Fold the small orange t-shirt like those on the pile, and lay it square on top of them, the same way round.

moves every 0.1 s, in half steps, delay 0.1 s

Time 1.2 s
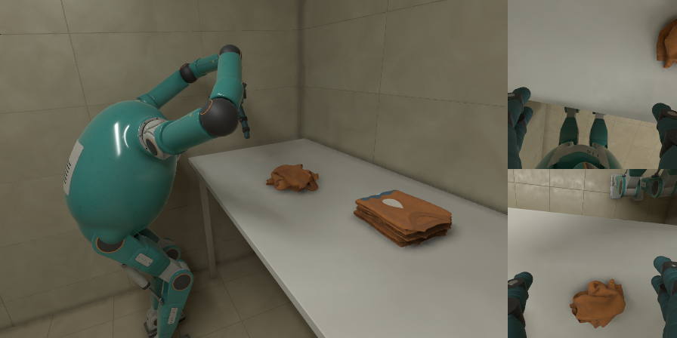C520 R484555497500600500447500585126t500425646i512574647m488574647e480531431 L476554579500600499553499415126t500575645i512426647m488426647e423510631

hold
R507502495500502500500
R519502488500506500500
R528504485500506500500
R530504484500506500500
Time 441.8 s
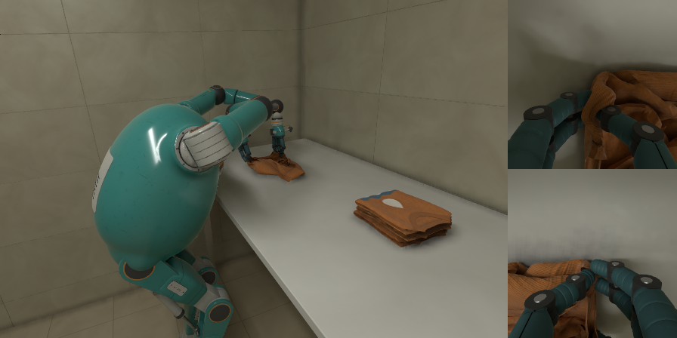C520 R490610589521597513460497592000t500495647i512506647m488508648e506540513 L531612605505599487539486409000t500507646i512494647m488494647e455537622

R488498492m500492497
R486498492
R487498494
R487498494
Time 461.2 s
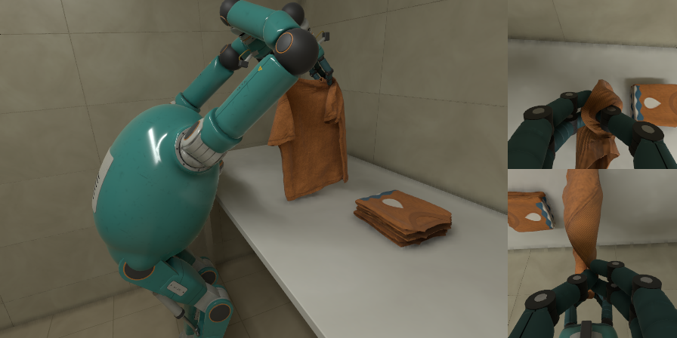C520 R525513493559576526460500592000t500497646i512506647m488504647e525496418 L563519505552583522540500408000t500506646i512494647m488495647e483496542

R503520518498500505500 L505522517500500504500
R503520518 L505520517498500505500
R504520520499500503500 L505520517497500503500
R504520522498500505500 L505520519497500503500
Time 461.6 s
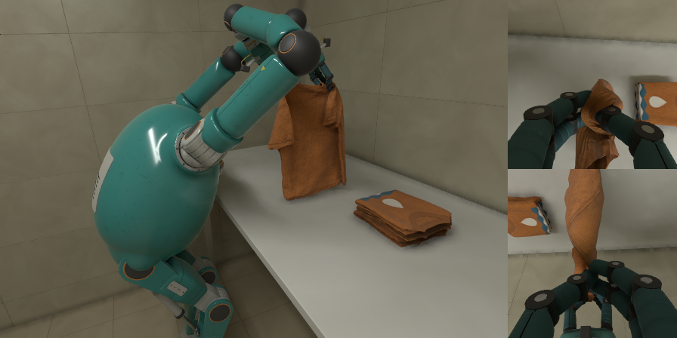C520 R526518497557578525460500592000t500497646i512506647m488504647e527497421 L564523509549584521540500408000t500506646i512494647m488495647e484497546

R505520524 L505520524
R506520526499500503500 L506520526499500503500
R504520526499500503500e503498518 L506520526499500503500
R505520528500500504500 L506518528499500503500
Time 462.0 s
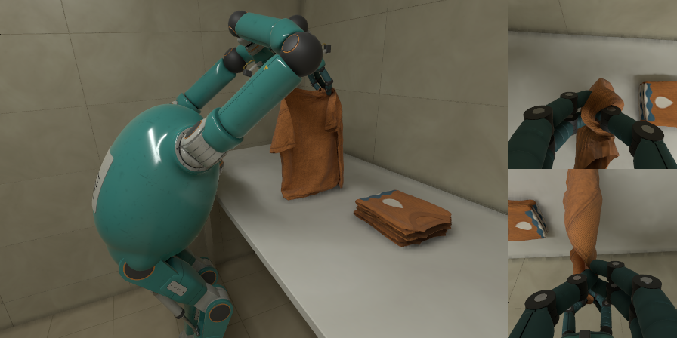C520 R527522502555580524460500592000t500497646i512506647m488504647e529498426 L565528514547586520540500408000t500506646i512494647m488495647e486498552

R505518528500500504500 L506518528500500504500
R505520528498500505500 L505518530500500504500
R503520529 L505520530499500503500
R501520530499500503500 L502518527499500503500
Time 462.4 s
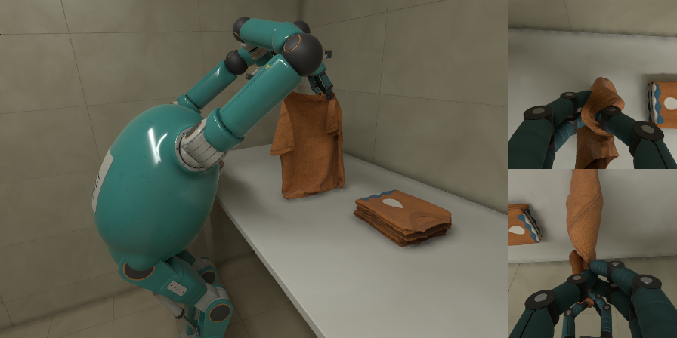C520 R528527509552582523460500592000t500497646i512506647m488504647e530498431 L566532520545587520540500408000t500506646i512494647m488495647e487500557

R500520528499500503500 L499520526497500503500
R497520525500500504500 L499520526497500503500
R495522526498500505500 L498520527499500503500
R494522524 L495520526500500504500
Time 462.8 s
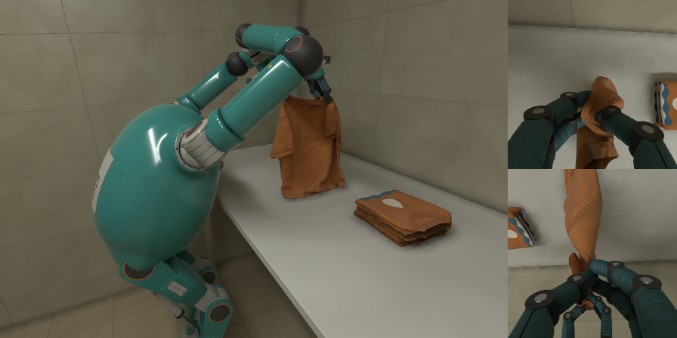C520 R528531514550584522461499592000t500497646i512506647m488504647e532499436 L566536526543588518540499408000t500506646i512494647m488495647e487502563

R494522524499500503500 L494520524498500505500
R494520522500500504500 L496520523498500505500
R494520524 L496520523
R494520522499500503500 L494520522499500503500
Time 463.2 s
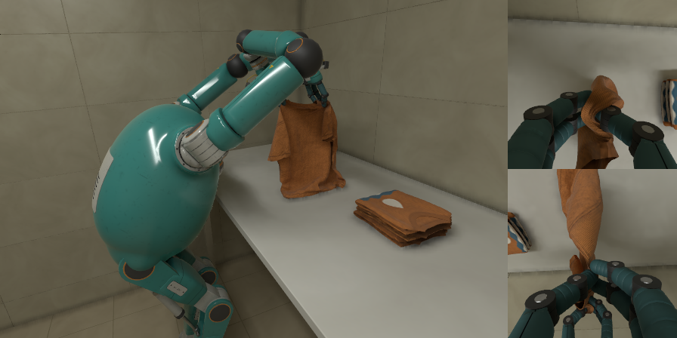C520 R526536520548586521461500592000t500497646i512506647m488504647e533500442 L565541531540590517540500408000t500506646i512494647m488495647e486504569

R492520523497500503500 L494518522498500505500
R491518521 L495518519e494502517
R492518518499498503500 L495518519499500503500
R492516518500498504500 L492516518499500503500
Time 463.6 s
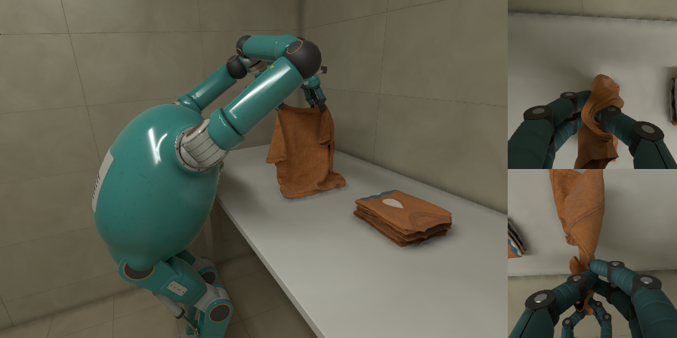C520 R525541524546587520461500592000t500497646i512506647m488504647e533501448 L564545536538591516540500408000t500506646i512494647m488495647e486505573

R492516518e498498516 L492516518
R493516516499500503500 L494514517499500503500
R492514514 L495512515499500503500
R492512514 L494512513499500503500
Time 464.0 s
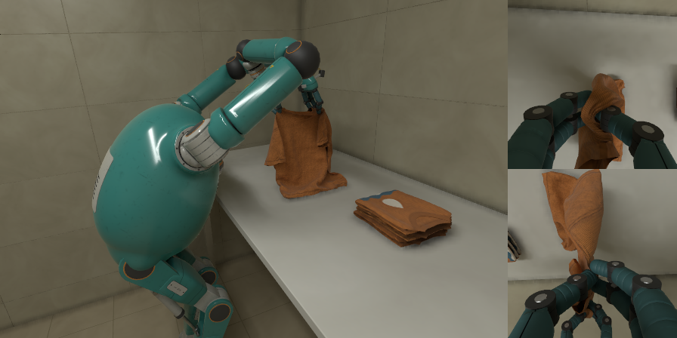C520 R523544528544588519460500592000t500497646i512506647m488504647e533501451 L562548540536592515540500408000t500506646i512494647m488495647e484506578

R494510511501500502500 L495510509499500503500
R496506506 L496506506
hold
hold
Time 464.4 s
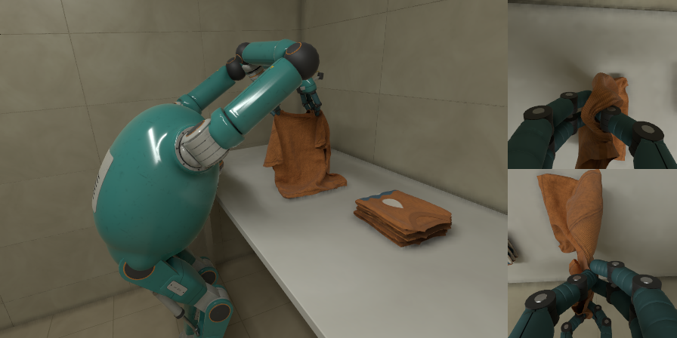C520 R522546530543588519460500592000t500497646i512506647m488504647e533502454 L561550541535593515540500408000t500506646i512494647m488495647e484507580

hold
hold
hold
hold
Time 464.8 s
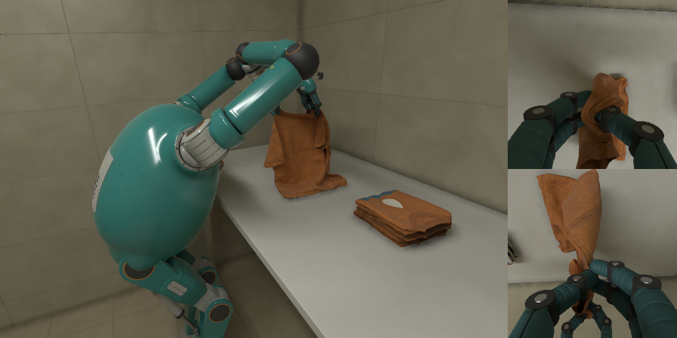C520 R522546530543588519460499592000t500497646i512506647m488504647e533502454 L561550541535593515540500408000t500506646i512494647m488495647e484507580

hold
hold
hold
hold
hold
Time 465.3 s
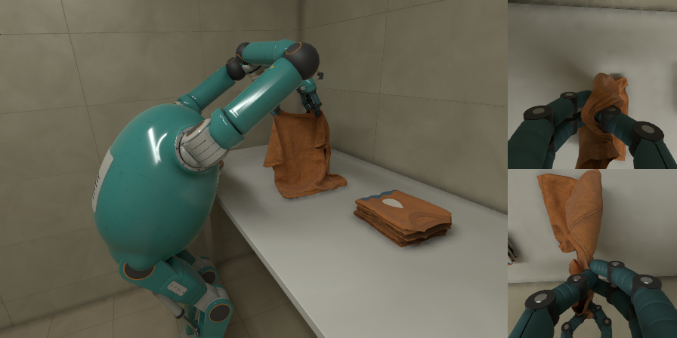C520 R522546530543588519460499592000t500497646i512506647m488504647e533502454 L561550541535593515540500408000t500506646i512494647m488495647e484507580

hold
hold
hold
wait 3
R497506508498500501500 L498506505498500501500
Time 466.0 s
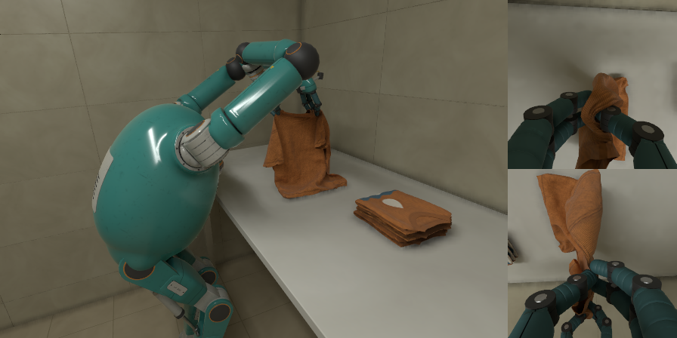C520 R522546530543588519460499592000t500497646i512506647m488504647e533502454 L561550541535593515540500408000t500506646i512494647m488495647e484507580

R494512513 L496512512
R493516516497502503500 L496514517499500503500
R494516517 L494514517497500503500
R494516517497500503500 L494516517
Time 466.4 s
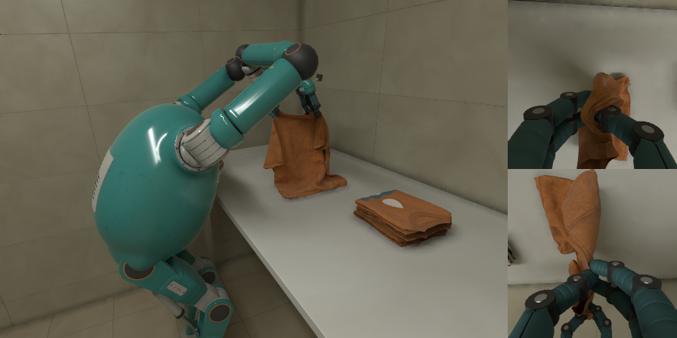C520 R521548532542589518460500592000t500497646i512506647m488504647e533502457 L560552543534593514539499408000t500506646i512494647m488495647e483508582

R493518520 L495518519496500501500
R493520520496500501500 L493518520497500503500
R491520521 L492518523497500503500
R492522523497500503500 L492520523496500501500
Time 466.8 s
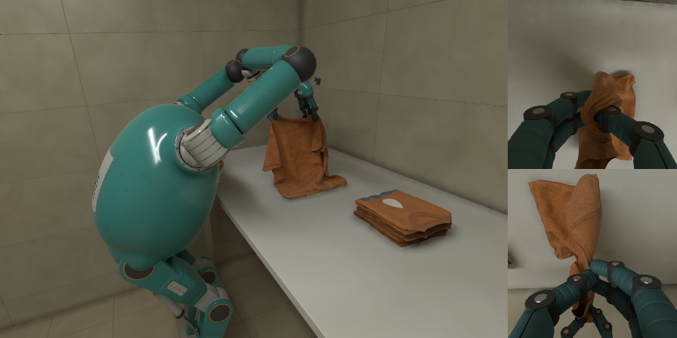C520 R520552536541590516461502592000t500497646i512506647m488504647e533504462 L559555547532594512540498408000t500506646i512494647m488495647e482510587

R492524524497500503500 L492522524496500501500
R491524525497502503500 L492522524497500503500
R491524525497500503500 L492522524495500504500
R491524527497500503500 L491524525
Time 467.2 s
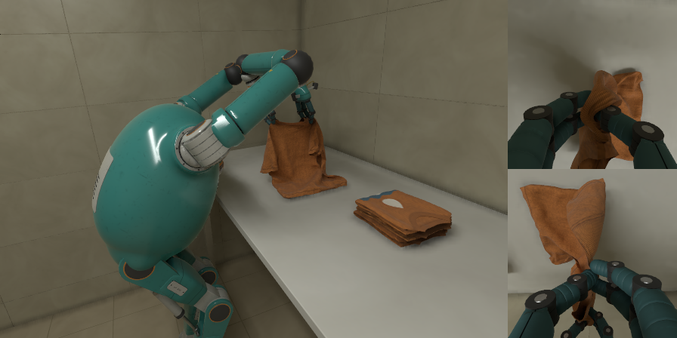C520 R518557541539591513461503592000t500497646i512506647m488504647e532506469 L557560553530595509540496408000t500506646i512494647m488495647e480513592

R489526528497500503500 L489524528496500501500
R489528528497502503500 L489526528495500504500
R489528528497502503500e488508530 L491526527495500504500
R489528528497500503500 L491526527495500504500
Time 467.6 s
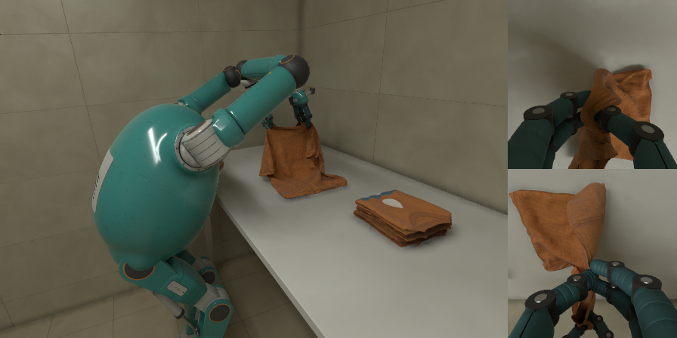C520 R516563547537592511462505592000t500497646i512506647m488504647e531509476 L555565558528596506539494408000t500506646i512494647m488495647e477516598

R488528529 L489526528
R488530530500500504500 L488528529496502501500
R488528530 L488528530494502502500
R490528530499500503500 L490528530495500504500
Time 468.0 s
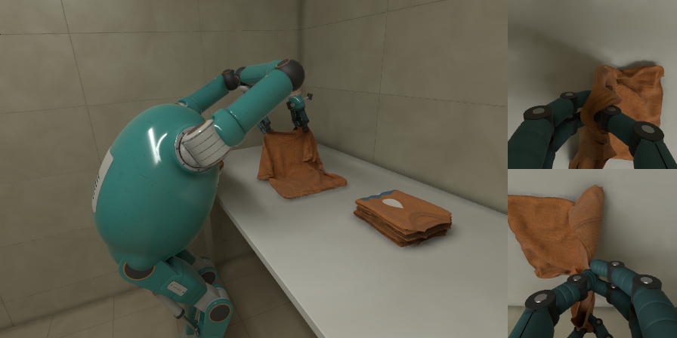C520 R513569553535593509462505592000t500497646i512506647m488504647e529512482 L552571564527596503539492408000t500506646i512494647m488495647e474520603

R488530530499500503500 L490528530495500504500
R488532530501500504500 L488528530
R488532530501498504500 L488528530496500501500
R488530530 L488530530494500502500e479508519
